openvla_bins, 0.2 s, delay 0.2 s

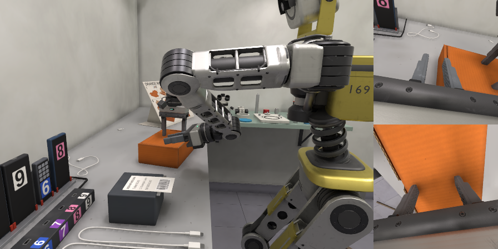R -54 39 986, -3 97 23, -95 -10 28, 72. L -58 49 814, -93 19 33, 28 -25 93, 29. Base. Camera 354, 2 -97 -23

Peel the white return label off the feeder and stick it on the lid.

128 120 126 128 128 128 166 128 128 128 128 128 128 66 128 128 128
